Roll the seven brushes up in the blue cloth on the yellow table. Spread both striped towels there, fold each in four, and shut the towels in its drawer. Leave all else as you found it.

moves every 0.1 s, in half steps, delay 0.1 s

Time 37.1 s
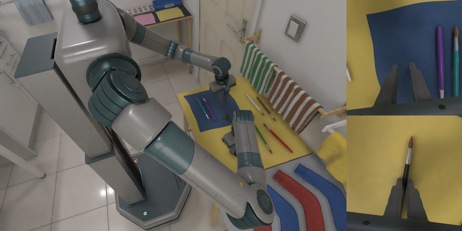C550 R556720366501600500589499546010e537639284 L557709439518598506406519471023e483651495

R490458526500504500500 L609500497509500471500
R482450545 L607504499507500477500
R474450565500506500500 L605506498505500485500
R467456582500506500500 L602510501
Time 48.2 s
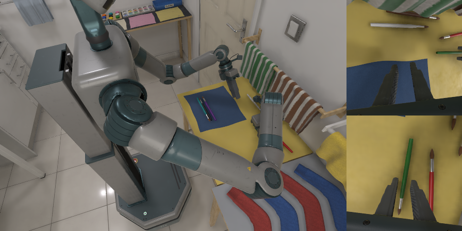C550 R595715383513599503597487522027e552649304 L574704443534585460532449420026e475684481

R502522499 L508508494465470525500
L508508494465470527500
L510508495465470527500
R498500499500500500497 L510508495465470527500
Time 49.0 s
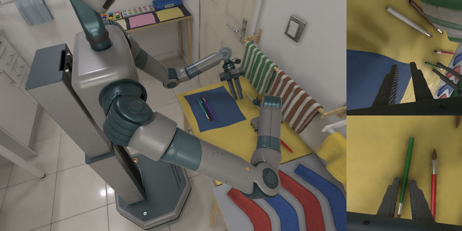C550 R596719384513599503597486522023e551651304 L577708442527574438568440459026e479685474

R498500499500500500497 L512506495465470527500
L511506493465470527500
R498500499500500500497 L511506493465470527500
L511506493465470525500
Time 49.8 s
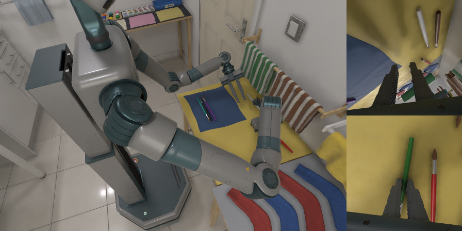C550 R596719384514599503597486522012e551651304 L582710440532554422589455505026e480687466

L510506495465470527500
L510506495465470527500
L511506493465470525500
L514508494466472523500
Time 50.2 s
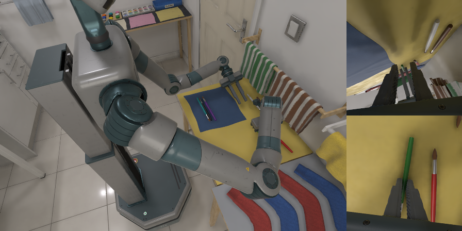C550 R596719383513599503597486522010e551651304 L583711439537544418592472527026e479688462

L532508497474480517500
L550508500
L568504504494494505500
L574506504
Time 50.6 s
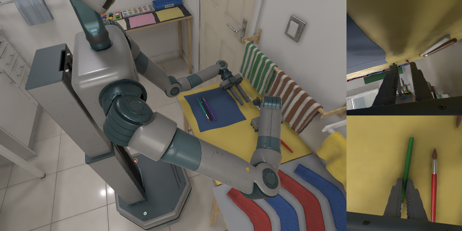C550 R596719383513599503597486522010e551651304 L588713439543535417590487541026e481688459

L575510506
L571512507
L550508507
L528504504
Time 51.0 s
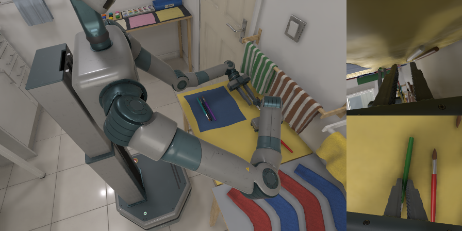C550 R596719383513599503597486522010e551651304 L600715439543535417590488542026e492679463

hold
hold
hold
hold
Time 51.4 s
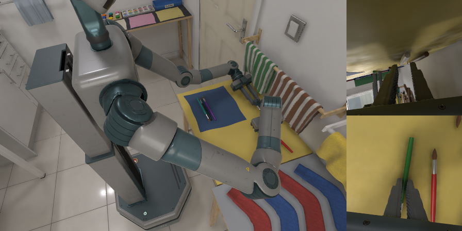C550 R596719383513599503597486522010e551651304 L603716440544535417590488542026e496675464

hold
hold
hold
hold
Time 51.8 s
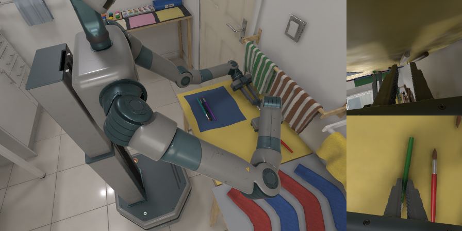C550 R596719383513599503597486522010e551651304 L603716440544535417590488542026e496675464

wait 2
L498498501
L498500501
L498502501
L498502501
L498504499
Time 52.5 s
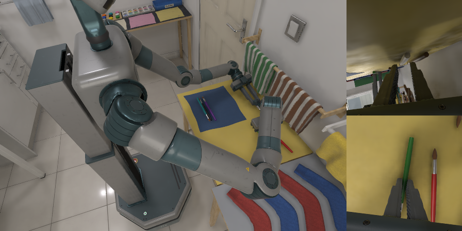C550 R596719383513599503597486522010e551651304 L603716440544535417590488542026e496675464

L498504499
L498504499
L498504501
hold
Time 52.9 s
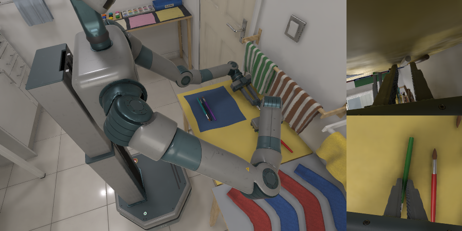C550 R596719383513599503597486522010e551651304 L604717440544535417590488542026e497675464

hold
hold
L496498501
hold
hold
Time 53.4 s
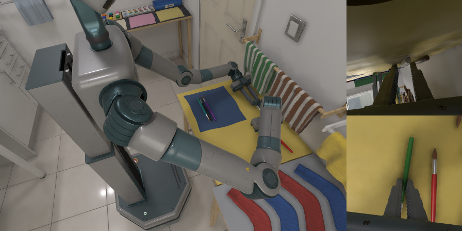C550 R596719383513599503597486522010e551651304 L604717440544535417590488542026e497675465

hold
L498498499
hold
L498498499500500500496
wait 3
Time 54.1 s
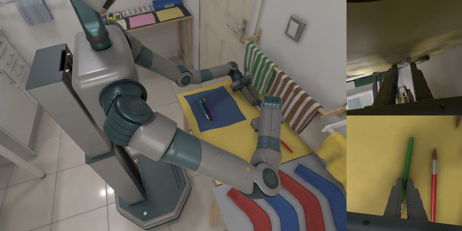C550 R596719383513599503597486522010e551651304 L603717440544535417590488543026e497675464

L498498501500500500496
hold
L496498499500500500496
hold
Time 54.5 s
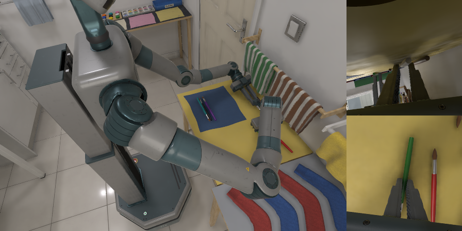C550 R596719383513599503597486522010e551651304 L604717440544535417590488542019e497675464

L496496499500500500497
hold
hold
hold
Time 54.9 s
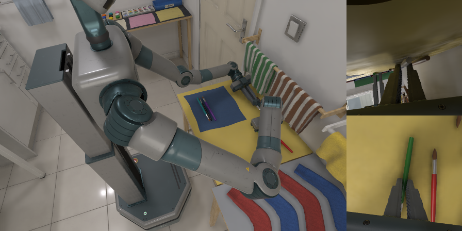C550 R596719383513599503597486522010e551651304 L603717440544535417590488543012e496675464

L498498501501500498497
hold
L498498501500500500497
L498498499500500500500
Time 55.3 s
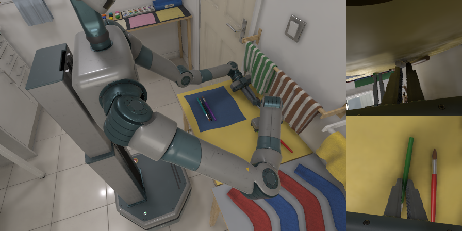C550 R596719383513599503597486522010e551651304 L603717440544535417590488542009e496675464

hold
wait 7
R492482506
R483468514499500502500
R469456526499498502500
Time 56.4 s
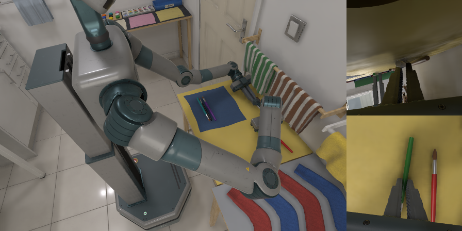C550 R596719384513599503597486522010e551651304 L603717440544535417590488542009e497675464

R454456541499498504500
R439460550499498504500
R429464562499498504500
R418468571499498504500
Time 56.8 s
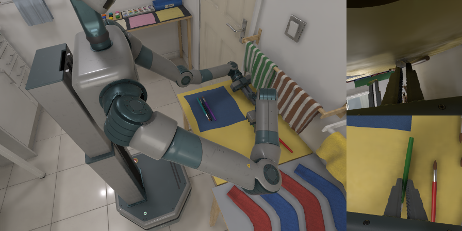C550 R587712391511599503597488523010e553650308 L603717440544535417590488542009e497675464

R412474578498498506500
R404478584498496506500
R401482587498496506500
R396486590498496506500
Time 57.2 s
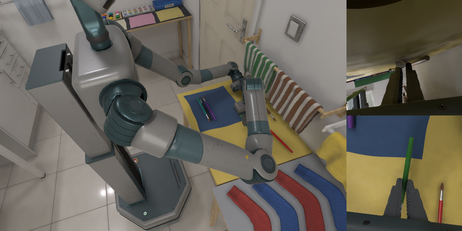C550 R575708401509600502597491524010e553651316 L603717440544535417590488542009e497675464

R395490592498496506500e503504589
R393496591498496508500e504494589
R396498590e501494592
R396502588500498508500e499490592
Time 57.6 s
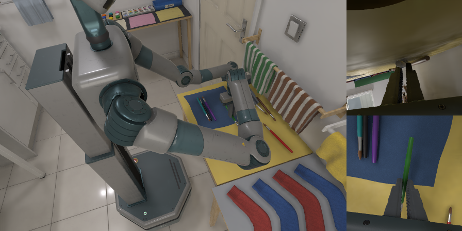C550 R559707416506600501596494526010e553653329 L603717440544535417590488542009e497675464

R401506585500498506500e498488589
R409510579498498506500
R413516574498496506500
R422518566
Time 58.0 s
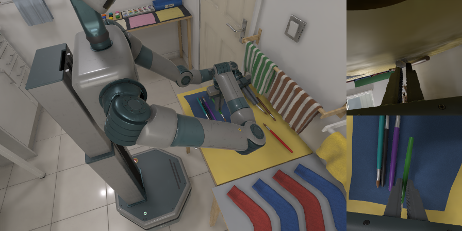C550 R544709429503600501596497527010e553652343 L603717440544535417590488542009e497675464

R430524558501498504500
R444530546501498504500
R457536533
R473526521
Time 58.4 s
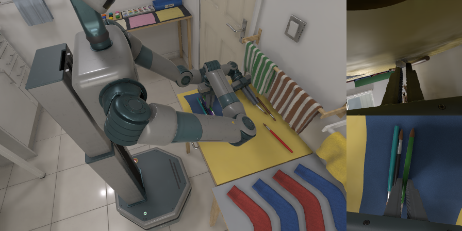C550 R534713438500600500596500528010e548654354 L603717440544535417590488542009e497675464

R486516511
hold
hold
hold
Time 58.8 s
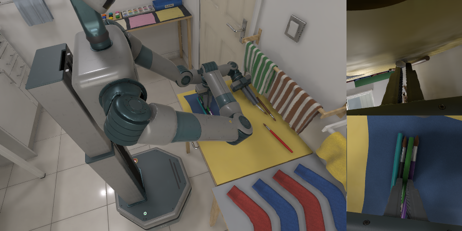C550 R531716440500600500596500529010e546656357 L603717440544535417590488542009e497675464

R499498498
hold
hold
R499498498
R499498496
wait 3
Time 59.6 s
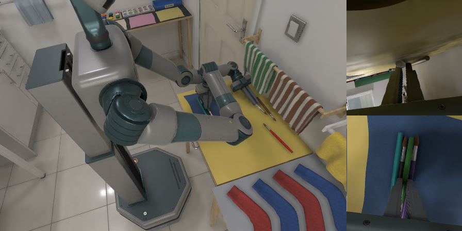C550 R531716439500600500596500529010e546656356 L603717440544535417590488542009e497675464

hold
R498498499500500500507
hold
hold
hold
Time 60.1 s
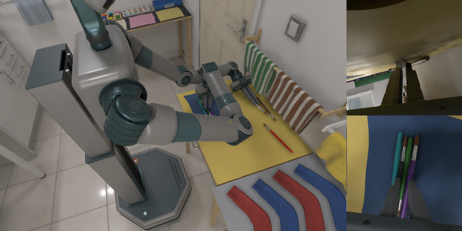C550 R531716439500600500596500529017e546657356 L603717440544535417590488542009e497675464

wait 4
R504490495
R509478490501498498500
R521466479501498496500
R535464469502496494500
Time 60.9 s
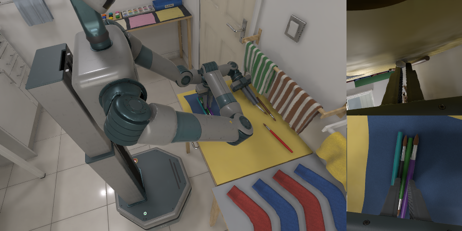C550 R532715439500600500596500529017e547656356 L603717440544535417590488542009e497675464

R548466458502496494500
R562472448502496492500
R570478442502496492500
R578482434503494490500
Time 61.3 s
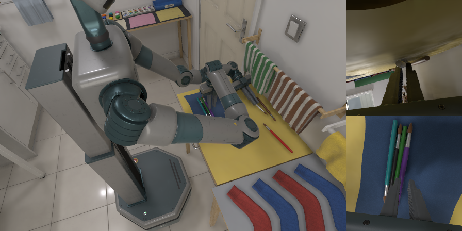C550 R539710434503600502595497531017e550653350 L603717440544535417590488542009e497675464

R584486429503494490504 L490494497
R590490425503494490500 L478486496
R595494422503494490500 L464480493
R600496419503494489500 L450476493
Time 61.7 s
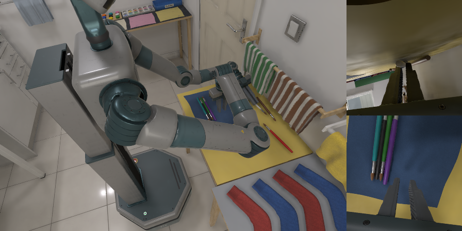C550 R551707424508600503594491534021e555649337 L603717440544535417590488542009e495676464

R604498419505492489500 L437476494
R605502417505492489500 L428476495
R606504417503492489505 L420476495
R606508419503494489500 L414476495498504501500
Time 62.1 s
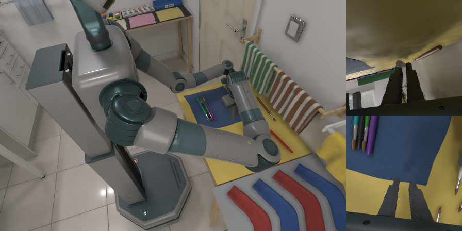C550 R568707411513599506592486537021e557645322 L594714439544536418590488543009e486684461

R605508421503494489500 L407478497497506503506
R603510422503494490500 L401478497496508505500
R602512426502496492500 L394480497498510506500
R598514431e499478454 L392480497498512508500
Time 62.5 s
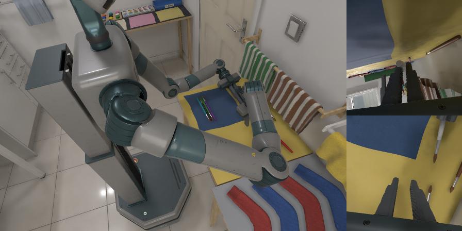C550 R584709399518598509589480540026e557642310 L581710439542536417590489541009e475691458

R594516438501500496503 L390482498496512507500e435526514
R588518443 L389486500495514509500e424524536
R581518451501500498497 L387488499495514509500e414520558
R575518458 L387490499495514509500e412518563
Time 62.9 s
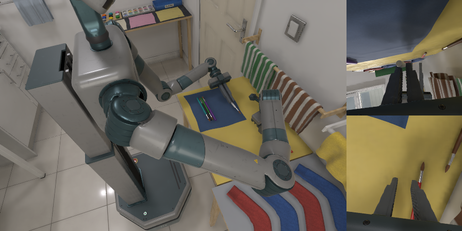C550 R599712389520598510589478541029e557639303 L564708438537537414593493537009e464696459

R567520470 L391492501496512507500e411512565
R560522481 L394496499496512507500e417510552
R545520489 L400500499e423508535
R527512494 L406504499497506503500
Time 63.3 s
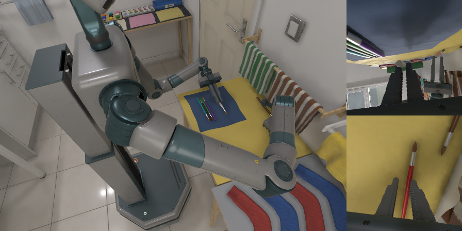C550 R611715384520598510589478541026e557639303 L548707438530537412595498531009e450699468

R511504497 L415510499
R502500499501500498503 L425514500
L437522500
R498498499500500500497 L454530501
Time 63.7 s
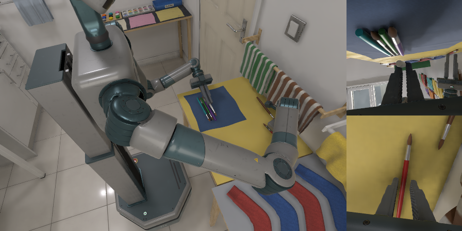C550 R615717383520598510589478541029e557639304 L534708438527536411596500529009e437700470

L471530500
L484520499
R499498502
hold
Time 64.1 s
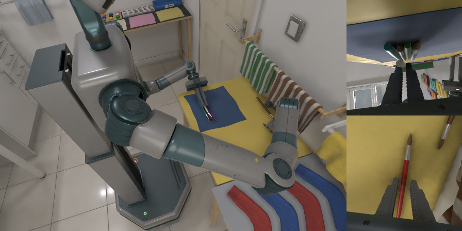C550 R615717383520598510589478541026e557639305 L528713438527536411596500529009e431701469

hold
R498498499500500500503
hold
R498498499500500500497
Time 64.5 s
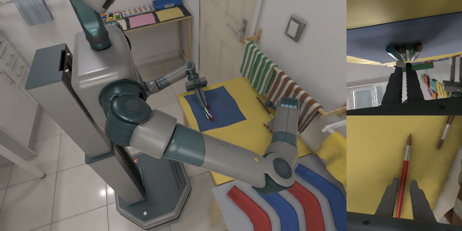C550 R615717383520598510589478541029e557639305 L528713438527536411596500529009e431701469

hold
hold
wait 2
R498498501
R498498501501500498503
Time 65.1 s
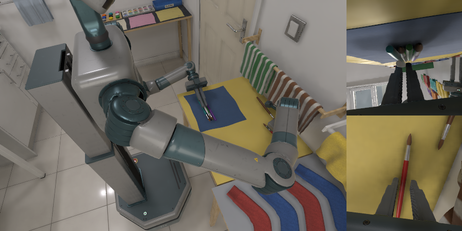C550 R615717383520598510589478541026e557639305 L528713438527536411596500529009e431701469

hold
R498498501500500500497
hold
hold
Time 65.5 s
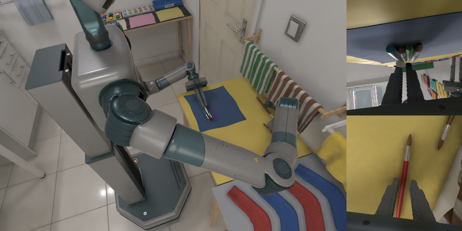C550 R615717383520597510589478541026e557639305 L528713438527536411596500529009e431701469

hold
hold
hold
R498496499500500500503
hold
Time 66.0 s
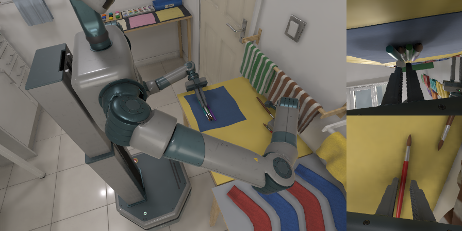C550 R615717384520598510589478541028e557639305 L528713438527536411596500529009e431701469

R498498499501500498497 L498500499
R498502499 L498502499500500500514
R496506499 L498504499500500500508
R498508499500500500500
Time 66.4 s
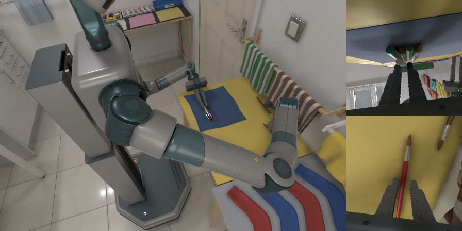C550 R615717383520597510589477541026e557639305 L528713438527536411596500529023e431701469

R498508499
R498506499
R498504499500500500503
R498502499500500500497
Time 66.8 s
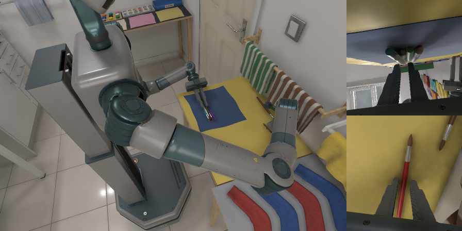C550 R615719384520597510589477541026e557640305 L528714438527536411596500529017e431701469

L502490501
R498504499 L509480498
R498504499500500500497 L522472496
L535470494
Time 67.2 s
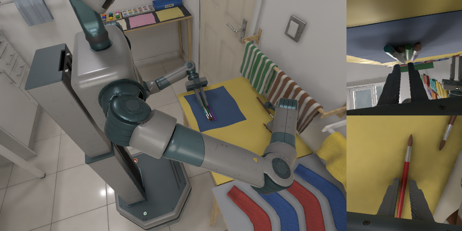C550 R614719383520597510589478541020e557640305 L529712438527536411596500529017e432701469

R498504499500500500497 L550474492
L559478491500500500504
R500504500500500500497 L570484490
L577488488501498498500
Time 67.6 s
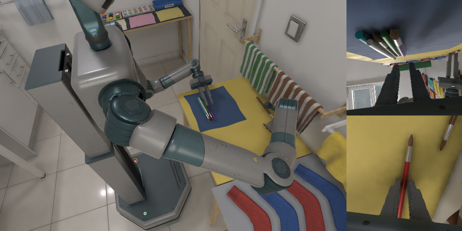C550 R614719383520598509589478541014e557640305 L536708437526536411596500528021e438700470

R500502500501500498497 L585492488501496498500e575488487
L590494485501492496500
R500502500501500498497 L596496485502490494500
L598498486504488493505
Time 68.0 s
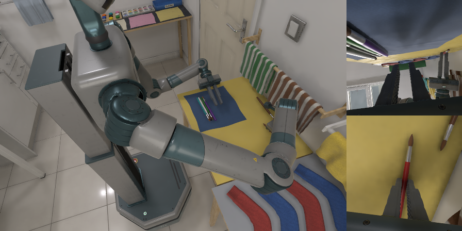C550 R614719383520598509589478541011e557640305 L550707435529536411595499530021e450699469

L600502486505488491500
L602504487505486491500
L604506488505486491500
L606506488504486493500
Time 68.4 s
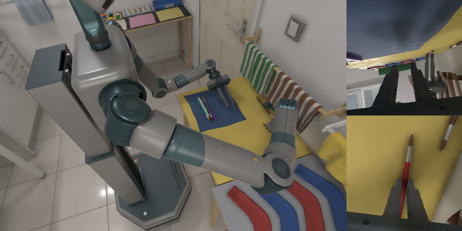C550 R614719383520598509589478541011e557640305 L565708433535536414593494536026e460696466

L605510490504486493500
L605510490504486493500
L603512491502488492500
L601512491
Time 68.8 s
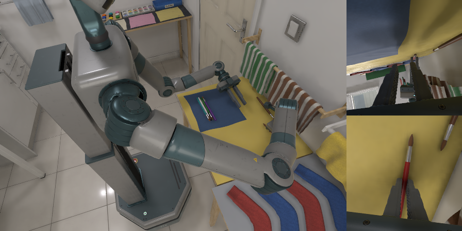C550 R614719383520598509589478541011e557640305 L582709431543536417590490542026e471692464

L596512493
L592512494502496499500
L585514496
L578514498
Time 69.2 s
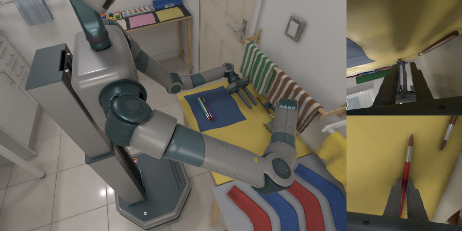C550 R614719383520598509589478541011e557640305 L599712430545535418589488544026e487683462

L573514501
L566512501
L558512503
L551512505
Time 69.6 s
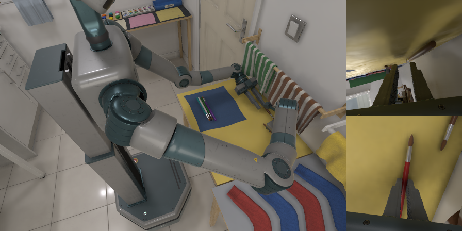C550 R614719383520598509589478541011e557640305 L610714430546535418589488544026e499673463

L536510505
hold
hold
hold
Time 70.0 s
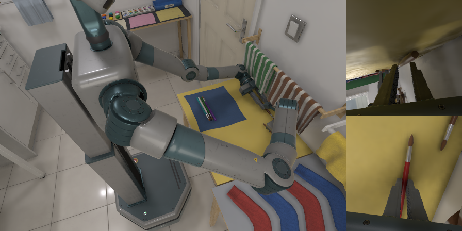C550 R614719383520598509589478541011e557640305 L615716431546536418589488545026e505665464

hold
hold
hold
hold
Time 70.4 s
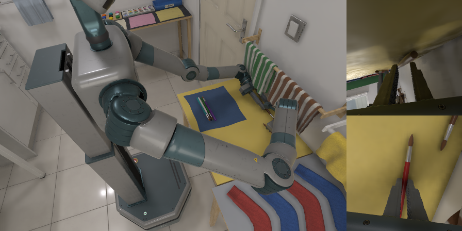C550 R614719383520598509589478541011e557640305 L615716431546536419589488545026e506665464

L496496501
hold
hold
hold
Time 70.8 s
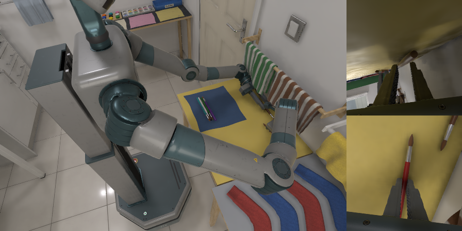C550 R614719383520598509589478541011e557640305 L615716431546536419589488545026e506665464

hold
hold
hold
hold
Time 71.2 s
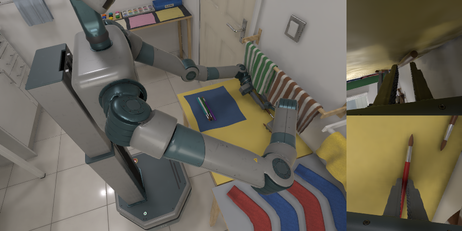C550 R614719383520598509589478541011e557640305 L615716431546536419589488545026e506665464

hold
R489490503 L496500501
R477478508 L496502501
R459468517 L496502501
R446464526 L496500501500500500496
R433466536
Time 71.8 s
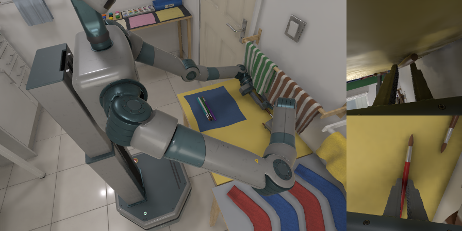C550 R612717384520597510589478541011e557640304 L615717431546536419589488545026e506665464

R424470544 L496498499500500500496
R417472552 L496500499
R412476557 L496500499500500500496
R406478563499502504500
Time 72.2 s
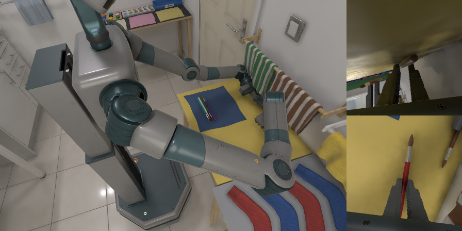C550 R601712390521597510588477541011e557640304 L615717431546536419589488545018e506664465

R398480567498502506500 L494498500501500498496
R395482571497504510500
R391484576497506511500 L496496501500500500497
R391488578494508513500
